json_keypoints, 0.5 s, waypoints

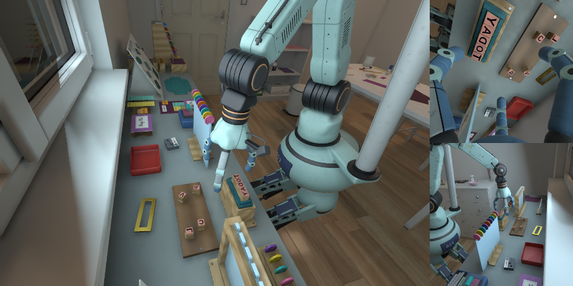R 338 259 144, 4 3 -100, 99 16 4, 118, tips 0 -67 147, 58 34 147, -58 33 147. Camera 423 643 515, -11 -80 -59, -99 8 8
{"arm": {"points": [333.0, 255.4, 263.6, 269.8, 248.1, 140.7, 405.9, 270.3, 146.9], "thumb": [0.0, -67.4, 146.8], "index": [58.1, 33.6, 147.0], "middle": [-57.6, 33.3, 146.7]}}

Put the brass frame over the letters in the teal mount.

{"arm": {"points": [431.4, 263.1, 258.7, 383.8, 270.2, 137.4, 485.6, 259.6, 140.1], "thumb": [0.0, -54.2, 146.9], "index": [39.5, 22.6, 146.9], "middle": [-38.3, 21.9, 145.7]}}
